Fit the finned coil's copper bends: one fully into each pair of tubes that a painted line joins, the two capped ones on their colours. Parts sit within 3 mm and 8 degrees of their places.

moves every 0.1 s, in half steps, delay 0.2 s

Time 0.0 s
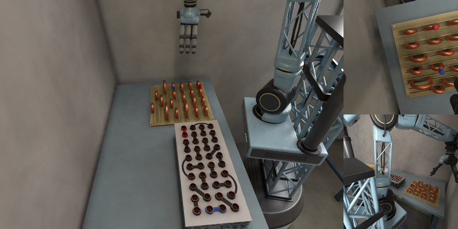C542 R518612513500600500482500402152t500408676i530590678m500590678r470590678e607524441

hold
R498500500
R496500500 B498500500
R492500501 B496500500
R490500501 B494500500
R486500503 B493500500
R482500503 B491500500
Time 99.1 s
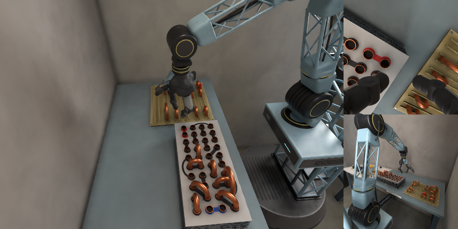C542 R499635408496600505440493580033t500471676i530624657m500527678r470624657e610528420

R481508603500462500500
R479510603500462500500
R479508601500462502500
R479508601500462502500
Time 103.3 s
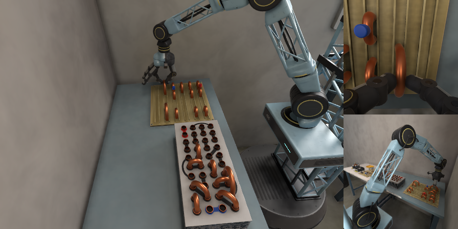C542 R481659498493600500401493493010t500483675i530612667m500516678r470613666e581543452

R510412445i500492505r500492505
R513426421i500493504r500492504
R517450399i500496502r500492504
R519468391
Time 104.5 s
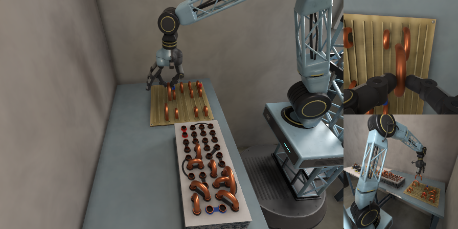C542 R490634447493600500401493493010t500483675i530596676m500516678r470595676e604530432

R520488385498500500500
R520490385
R520490385
R520488385
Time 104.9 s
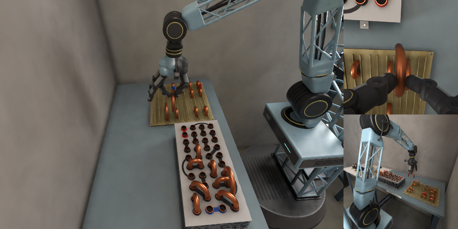C542 R494631423492600500401492493010t500483675i530596676m500516678r470594676e610528427

R520488385
R520488385
R520488385498500500500
R522488385
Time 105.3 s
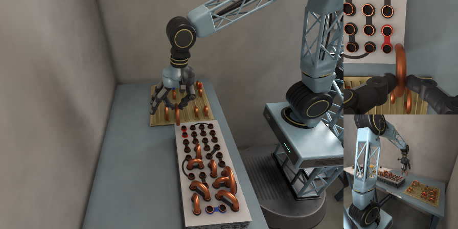C542 R499629397492600499401492493010t500483675i530595677m500516678r470594676e613528421

R522490385
R520490385
R518494385
R519502389
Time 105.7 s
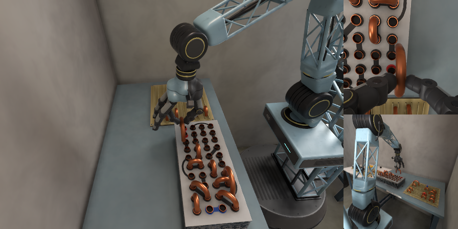C542 R503627373492600499401492493010t500483675i530595677m500516678r470594676e612528416

R516522407
R513538431
R507542462
R503534486
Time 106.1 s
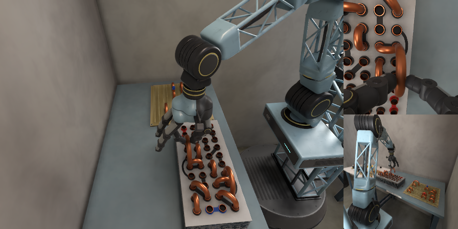C542 R507628354492600499401492493010t500483675i530595677m500516678r470594676e608530412

R502516500
R500506502
hold
hold
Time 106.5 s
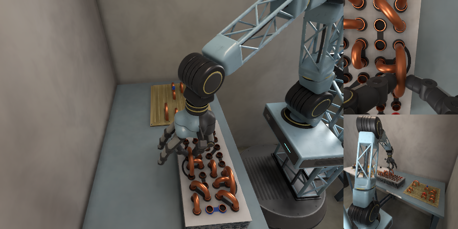C542 R508635349493600499401492493010t500483675i530595677m500516678r470594676e606531410

Rt500515494i500501499m500476489r500501499
R502502502500502502500t500523489m500465481r500502499
R502506502t500524488m500463479r500501499
R502508500t500525488m500463479
R500510500i500499500r500499500
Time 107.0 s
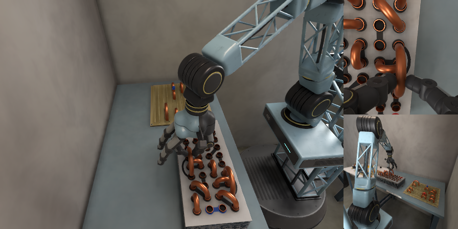C542 R508635349492600498401492494009t500483675i530595676m500515677r470595676e606531410

R500512500
R500512500
R500510500
R502512500
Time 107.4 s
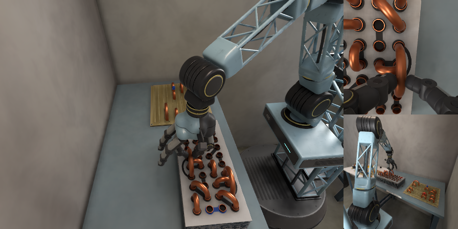C542 R508637349492600498401491494008t500483675i530595676m500515677r470595676e606531410

R502516502
R500518502
hold
R500510502500500500500
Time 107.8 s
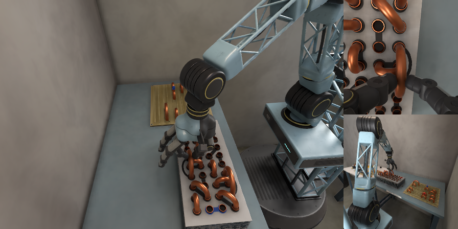C542 R508639349491600498401491494008t500484675i530594676m500515677r470594676e606531409

hold
hold
R500504502t500518492m500471486
R500500502t500506497m500489496
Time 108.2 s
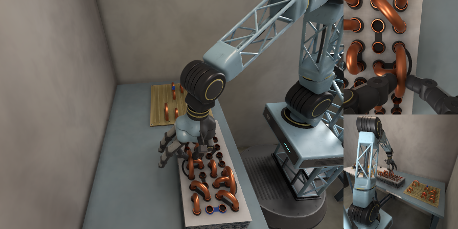C542 R508639349491600498401491494008t500484675i530594676m500515677r470594676e605531409

R500500500t500499500m500500501
R500496500m500501500
R500486502
R500472506t500499500m500500499
R500464528t500497500i500504498m500502500r500504498
R500466556t500493500i500513494m500507500r500512494
